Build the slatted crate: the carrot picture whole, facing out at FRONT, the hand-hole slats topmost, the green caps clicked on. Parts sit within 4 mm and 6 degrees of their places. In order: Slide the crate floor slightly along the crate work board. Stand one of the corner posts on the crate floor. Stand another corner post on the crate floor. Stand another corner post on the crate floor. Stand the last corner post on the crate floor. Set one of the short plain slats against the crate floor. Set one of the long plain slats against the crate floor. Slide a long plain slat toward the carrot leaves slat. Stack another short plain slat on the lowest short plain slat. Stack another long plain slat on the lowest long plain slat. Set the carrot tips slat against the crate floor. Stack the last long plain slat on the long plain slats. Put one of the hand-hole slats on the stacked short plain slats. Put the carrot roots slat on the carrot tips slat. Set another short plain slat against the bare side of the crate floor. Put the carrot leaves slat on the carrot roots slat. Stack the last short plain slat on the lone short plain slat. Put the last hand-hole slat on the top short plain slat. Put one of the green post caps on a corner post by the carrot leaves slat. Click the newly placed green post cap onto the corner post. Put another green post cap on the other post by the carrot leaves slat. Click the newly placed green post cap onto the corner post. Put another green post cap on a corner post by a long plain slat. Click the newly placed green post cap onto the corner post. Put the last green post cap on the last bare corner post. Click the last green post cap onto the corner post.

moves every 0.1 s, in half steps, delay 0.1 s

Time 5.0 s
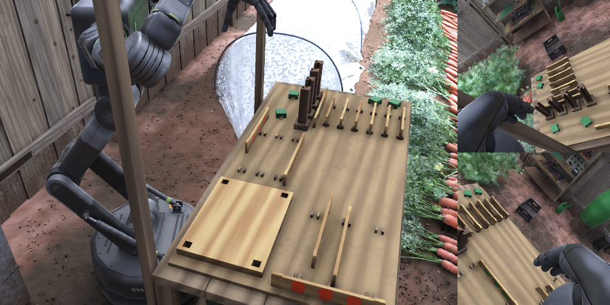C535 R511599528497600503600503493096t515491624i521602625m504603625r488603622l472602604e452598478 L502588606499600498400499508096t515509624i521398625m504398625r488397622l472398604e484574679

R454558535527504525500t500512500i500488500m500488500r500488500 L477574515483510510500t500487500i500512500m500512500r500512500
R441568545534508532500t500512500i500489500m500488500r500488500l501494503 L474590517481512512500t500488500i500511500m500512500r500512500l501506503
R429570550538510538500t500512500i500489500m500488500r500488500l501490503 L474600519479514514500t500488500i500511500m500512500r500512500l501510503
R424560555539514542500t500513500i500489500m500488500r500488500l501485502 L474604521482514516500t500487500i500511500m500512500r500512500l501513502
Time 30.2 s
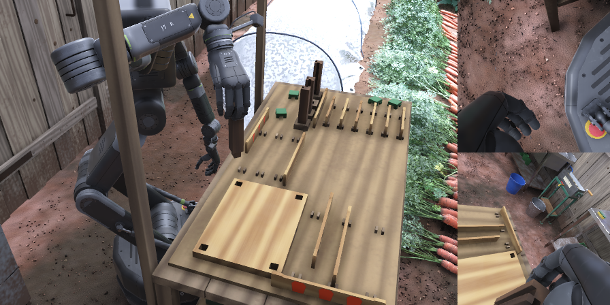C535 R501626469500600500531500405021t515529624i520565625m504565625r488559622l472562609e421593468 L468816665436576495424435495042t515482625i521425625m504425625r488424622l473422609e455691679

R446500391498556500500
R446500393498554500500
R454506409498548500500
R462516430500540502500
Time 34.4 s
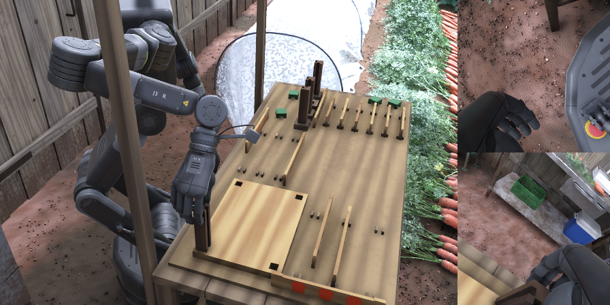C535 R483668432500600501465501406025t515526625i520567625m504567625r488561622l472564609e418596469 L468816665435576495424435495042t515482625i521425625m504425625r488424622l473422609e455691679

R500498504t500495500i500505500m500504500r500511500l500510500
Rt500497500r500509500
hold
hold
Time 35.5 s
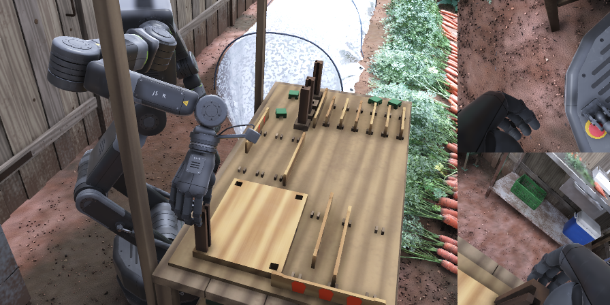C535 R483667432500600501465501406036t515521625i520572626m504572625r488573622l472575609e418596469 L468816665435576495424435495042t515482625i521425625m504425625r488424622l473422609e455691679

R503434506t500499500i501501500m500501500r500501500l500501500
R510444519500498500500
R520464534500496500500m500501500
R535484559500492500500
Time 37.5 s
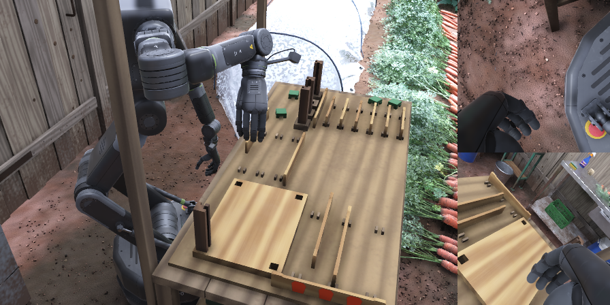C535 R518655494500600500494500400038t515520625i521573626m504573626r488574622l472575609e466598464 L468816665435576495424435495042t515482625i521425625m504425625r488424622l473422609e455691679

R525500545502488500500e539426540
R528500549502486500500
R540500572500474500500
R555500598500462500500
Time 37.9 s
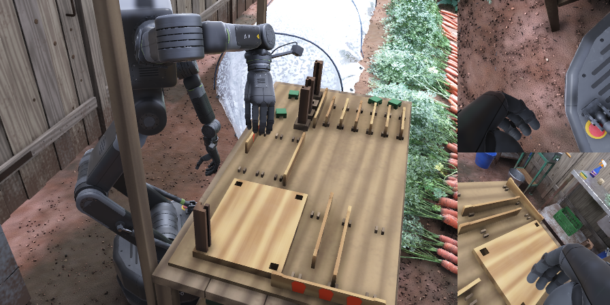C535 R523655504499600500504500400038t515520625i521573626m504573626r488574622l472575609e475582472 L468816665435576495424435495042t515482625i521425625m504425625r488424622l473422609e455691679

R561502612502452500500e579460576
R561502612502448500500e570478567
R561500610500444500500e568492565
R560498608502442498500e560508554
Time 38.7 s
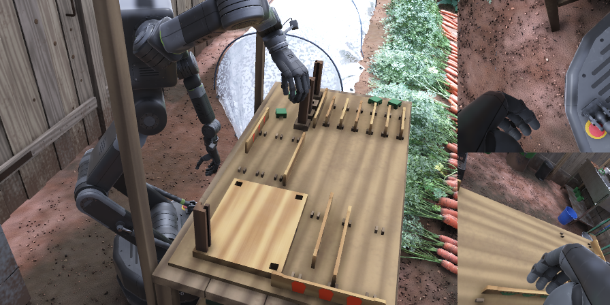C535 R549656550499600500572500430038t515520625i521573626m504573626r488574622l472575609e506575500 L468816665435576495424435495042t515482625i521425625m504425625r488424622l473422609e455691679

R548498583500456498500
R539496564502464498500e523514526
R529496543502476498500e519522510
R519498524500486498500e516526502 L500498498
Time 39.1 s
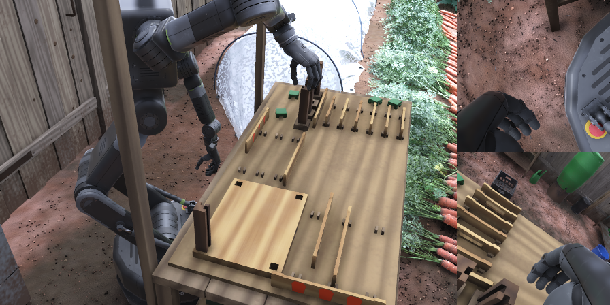C535 R559657569499600500591501458038t515520625i521573626m504573626r488574622l472575609e513577510 L468816665435576495424435496042t515482625i521425625m504425625r488424622l473422609e455691679

R509498511500492498500
hold
hold
hold
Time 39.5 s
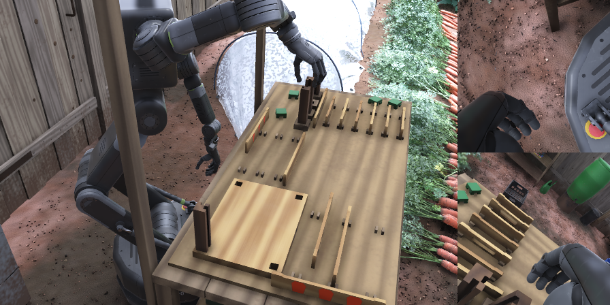C535 R562657573500600500593500465038t515520625i521573626m504573626r488574622l472575609e516581511 L468816665435576495424435495042t515482625i521425625m504425625r488424622l473422609e455691679

hold
hold
R498500498
R498500496
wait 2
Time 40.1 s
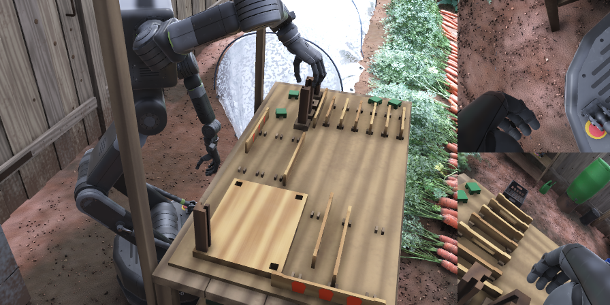C535 R561657572500600500593500464038t515520625i521573626m504573626r488574622l472575609e515581510 L468816665435576495424435495042t515482625i521425625m504425625r488424622l473422609e455691679

hold
R498510500
R496524500
R498536500
R500542500t500501500i500499500m500499500r500498500l500498500e514526502
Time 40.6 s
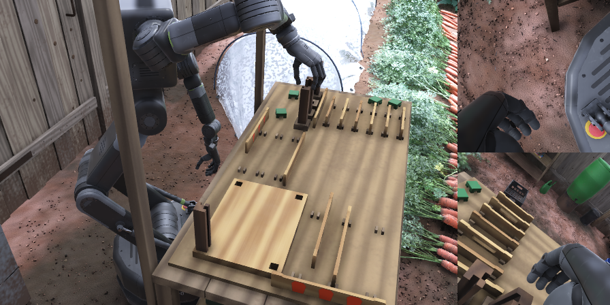C535 R561660572500600500593500464038t515520625i521573626m504573626r488574622l472575609e516582511 L468816665435576495424435495042t515482625i521425625m504425625r488424622l473422609e455691679

R498538500t500506499i499497499m500498499e514530498
R498526500t500502500i500498500m500499500e510522499
R500512500i500499500
hold
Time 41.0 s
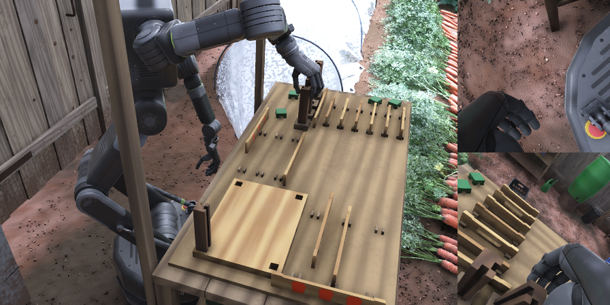C535 R561668572500600500593500464032t515524624i521571625m504571625r488572622l472574609e519587511 L468816665435576495424435495042t515482625i521425625m504425625r488424622l473422609e455691679

hold
Rt500503500i500497500m500497500r500497500l501497500
Rt500505500i500495500m500495500r500495500l500495500
Rt500505500i500495500m500495500r500495500l500495500
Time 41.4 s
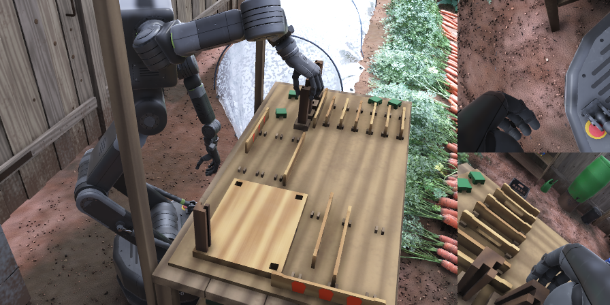C535 R561668572500600500593500464031t515524624i521570625m504570626r488570622l472572609e519587511 L468816665435576495424435495042t515482625i521425625m504425625r488424622l473422609e455691679

Rt500505500i500495500m500494500r500495500l500495500
Rt500502500i500495500m500494500r500495500l500495500
Ri500499500m500499500r500494500l500494500
Rt500507498i500498499m500500499
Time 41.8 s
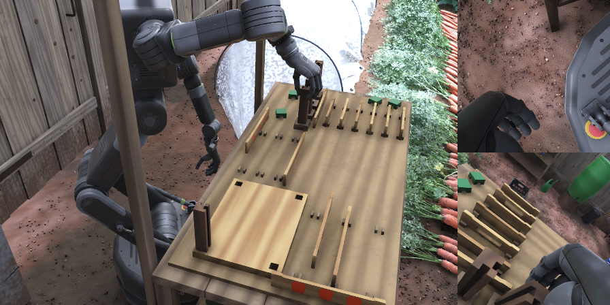C535 R561668572500600500593500464024t515526625i521565626m504565626r488564622l472565609e519587511 L468816665435576495424435495042t515482625i521425625m504425625r488424622l473422609e455691679

Rt501513496i500496498m500499498
Rt501514496i499494498m500497498
Rt501512497i499493498m500495498
Ri499492498
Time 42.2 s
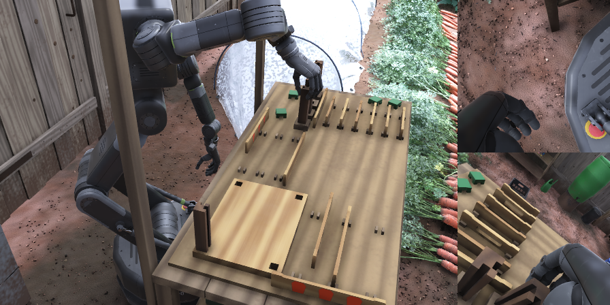C535 R561668572500600500593500464022t515530624i521566625m504566625r488560622l472562609e519587511 L468816665435576495424435495042t515482625i521425625m504425625r488424622l473422609e455691679

hold
hold
R498482500
R498464500
R498448498
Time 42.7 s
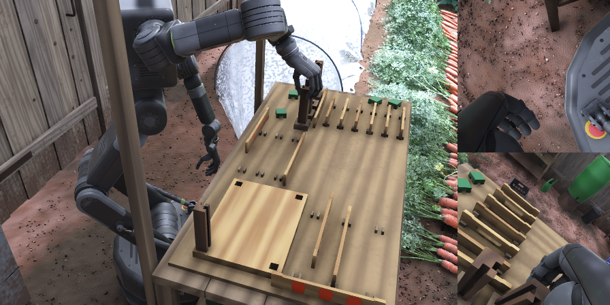C535 R561667572500600500593500464022t515529624i521566625m503566625r488560622l472562609e519587511 L468816665435576495424435495042t515482625i521425625m504425625r488424622l473422609e455691679

R498440496500498502500
R497448488500494502500
R495464472500488500500
R492480451500476500500
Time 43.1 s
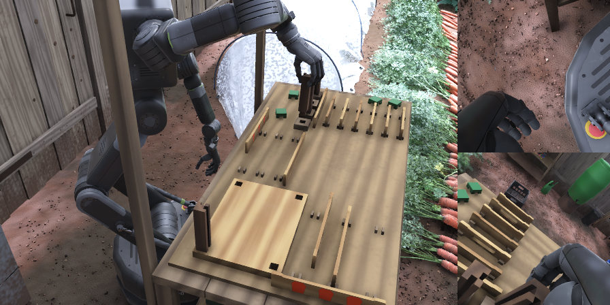C535 R561656571499600500594501466022t515529624i521566625m503566625r488560622l472562609e515581508 L468816665435576495424435495042t515482625i521425625m504425625r488424622l473422609e455691679

R490492431500468500500e449526403
R486498409500460500500e425532386
R482498395500452500500e402540380
R477498388502446498500
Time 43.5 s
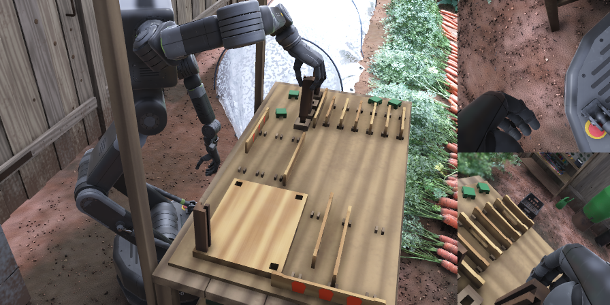C535 R559654557499600500599500489022t515529624i521566625m503566625r488560622l472562609e503585489 L468816665435576495424435495042t515482625i521425625m504425625r488424622l473422609e455691679

R477498384500444498500
R481498387500446500500
R484498391500446500500
R484500393498446500500
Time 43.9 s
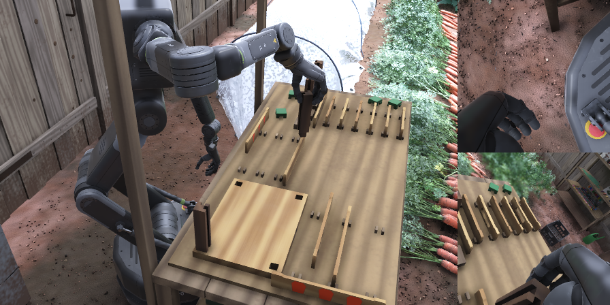C535 R554653532500600501596499529022t515529624i521566625m503566625r488560622l472562609e478603466 L468816665435576495424435495042t515482625i521425625m504425625r488424622l473422609e455691679

R482500393498446500500t500511497i500492498
R482498391498446498500
R481498385498444498500
R483498387500444500500
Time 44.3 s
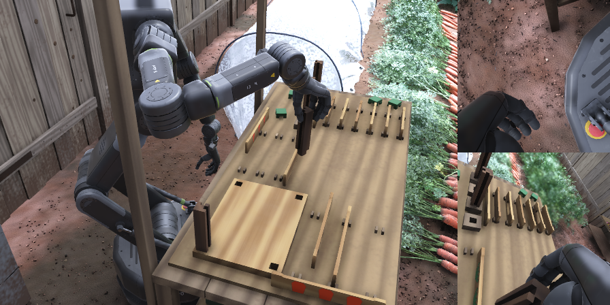C535 R550653508501600501577499564021t515529624i521566625m503566625r488560622l472562609e463622461 L468816665435576495424435495042t515482625i521425625m504425625r488424622l473422609e455691679

R484496391500446500500
R486498407498454500500
R490498425496462500500
R492510445496470500500
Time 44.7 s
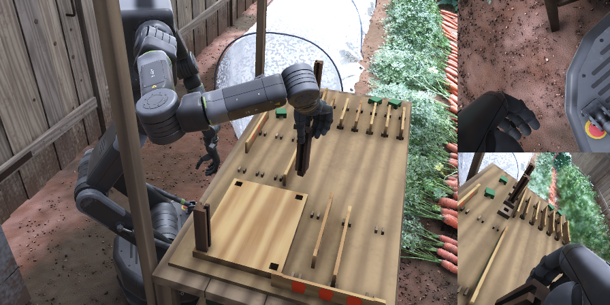C535 R546654484501600503548497588021t515529624i521566625m503566625r488560622l472562609e463623461 L468816665435576495424435495042t515482625i521425625m504425625r488424622l473422609e455691679

R496526464496480500500
R498534482498490502500
R500532496
R500522500
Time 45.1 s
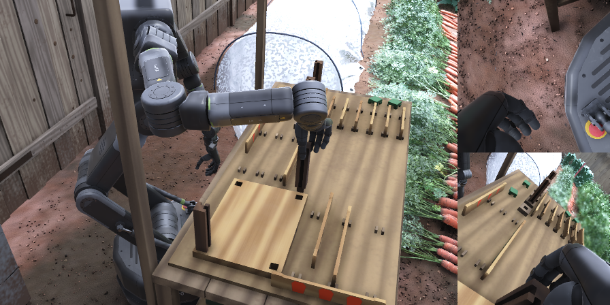C535 R545658475501600503533497594021t515529624i521566625m503566625r488560622l472562609e465619461 L468816665435576495424435495042t515482625i521425625m504425625r488424622l473422609e455691679

hold
hold
hold
hold
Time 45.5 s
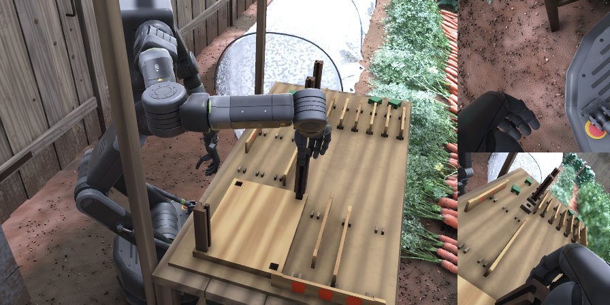C535 R545662475500600502533498594021t515529624i521566625m503566625r488560622l472562609e465619461 L468816665435576495424435495042t515482625i521425625m504425625r488424622l473422609e455691679

R500498504
R503496506
R503496506
hold
hold
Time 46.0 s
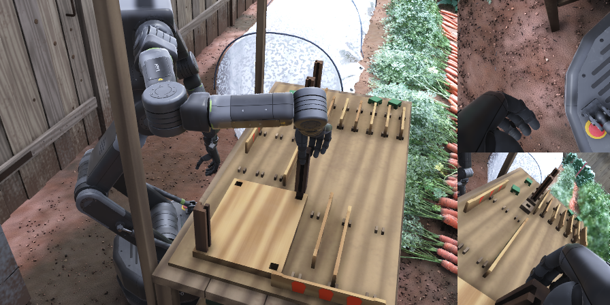C535 R545661475500600502533498594021t515529624i521566625m503566625r488560622l472562609e465619461 L468816665435576495424435495042t515482625i521425625m504425625r488424622l473422609e455691679

R498502502
R498506502498502500500
R498508502
R500510504
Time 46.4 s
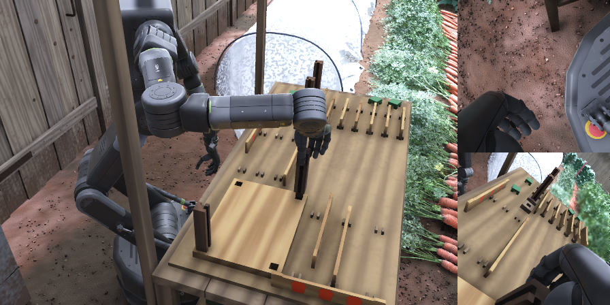C535 R545662476500600502534498594021t515529624i521566625m503566625r488560622l472562609e465620461 L468816665435576495424435495042t515482625i521425625m504425625r488424622l473422609e455691679

R500510504
R500508502
R500504502
hold
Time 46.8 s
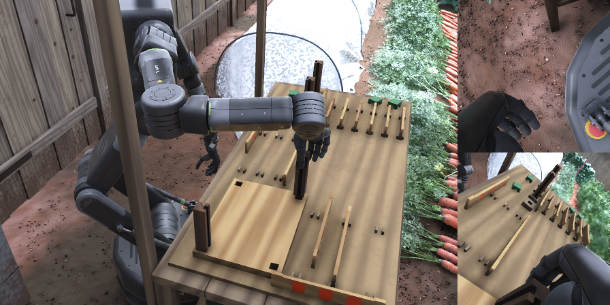C535 R545665476500600501534499594021t515529624i521566625m503566625r488560622l472562609e465620461 L468816665435576495424435495042t515482625i521425625m504425625r488424622l473422609e455691679

hold
R500504502
R500512502
R502514502
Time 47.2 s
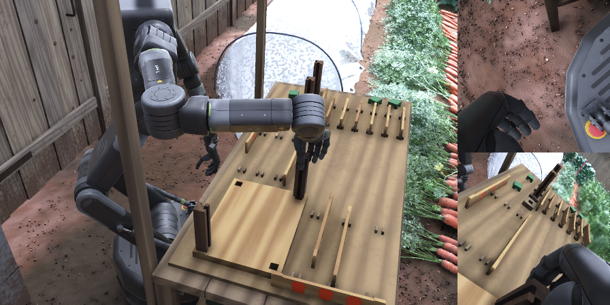C535 R545666476500600501534499594021t515529624i521566625m503566625r488560622l472562609e465621461 L468816665435576495424435495042t515482625i521425625m504425625r488424622l473422609e455691679

R502512502t500508498i500494499m501497499
R500506502500500502500t500503500i500498500m500499500
Rt500499500i500501500m500501500r500501500l500501500
R500500502500500500500t500499500r500502500l500502500
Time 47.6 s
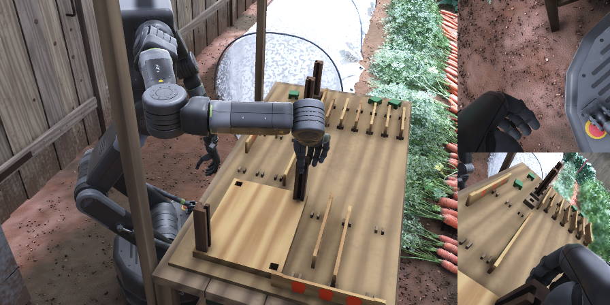C535 R545668476499600502534499594023t515528624i521566626m504566625r488560622l472562609e465620461 L468816665435576495424435495042t515482625i521425625m504425625r488424622l473422609e455691679

Rt500499500i500502500m500502500r500503500l500503500
Rt500498500i500503500m500503500r500503500l500503500
Rt500494500i500505500m500505500r500506500l500506500
Rr500510500l500510500
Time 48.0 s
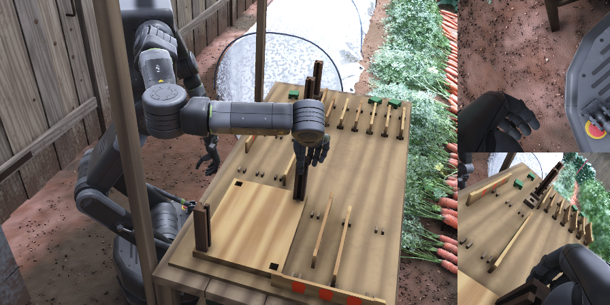C535 R545669476500600502534499594028t514526624i521569626m504569625r488564622l472565609e465620461 L468816665435576495424435495042t515482625i521425625m504425625r488424622l473422609e455691679

Ri500502500m500502500r500508500
Rt501499500
hold
hold
R500484502
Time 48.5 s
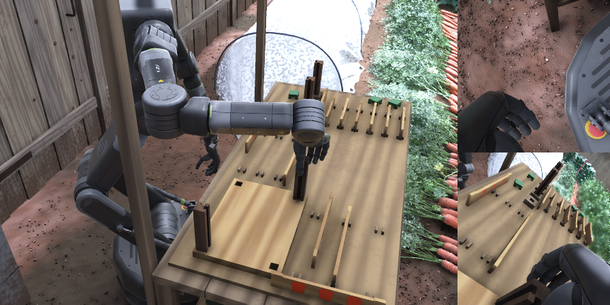C535 R545668476500600502534499594036t515521624i521572625m504572625r488572622l472575609e465620461 L468816665435576495424435495042t515482625i521425625m504425625r488424622l473422609e455691679

R500468502
R500448504
R500438504
R503444510500506500500
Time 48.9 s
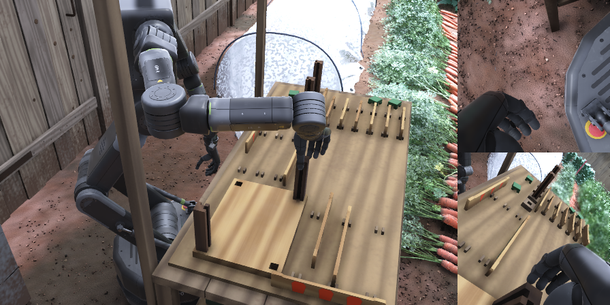C535 R545662476500600502534498594036t515521624i521572625m504572625r488572622l472575609e465620461 L468816665435576495424435495042t515482625i521425625m504425625r488424622l473422609e455691679

R506458517500512500500t500499500i500501500m500501500r500501500l500501500
R511478529498524500500
R517494542498536500500e483518496
R520502554498544500500e482518498
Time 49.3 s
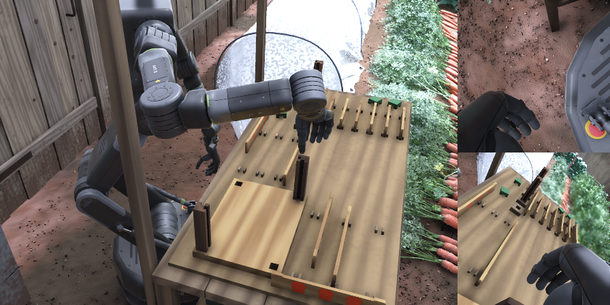C535 R546653479500600501543499590037t515521624i521572626m504573625r488573622l472575609e464621461 L468816665435576495424435495042t515482625i521425625m504425625r488424622l473422609e455691679

R521504560498550500500e484516498
R521500558500548498500
R516502551500540500500
R512500537500530500500
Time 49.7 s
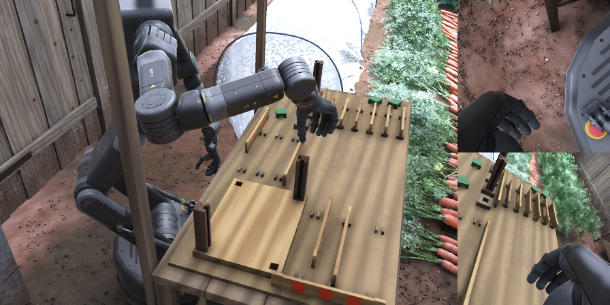C535 R550654490500600500571500570037t515521624i521573626m504573625r488573622l472576609e461624461 L468816665435576495424435495042t515482625i521425625m504425625r488424622l473422609e455691679

R509500523500520500500
R506500513
hold
hold
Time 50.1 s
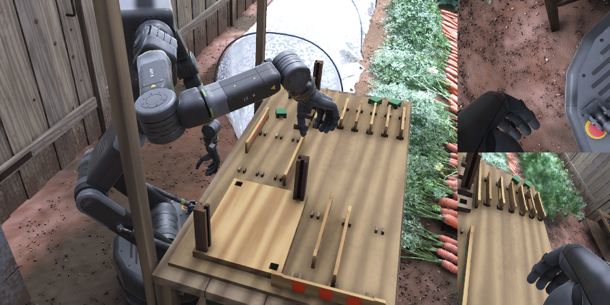C535 R552654496500600500582500558037t515521624i521573626m504573625r488573622l472576609e462623461 L468816665435576495424435495042t515482625i521425625m504425625r488424622l473422609e455691679

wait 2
B500501501
B499505510
B496514527
B492523545
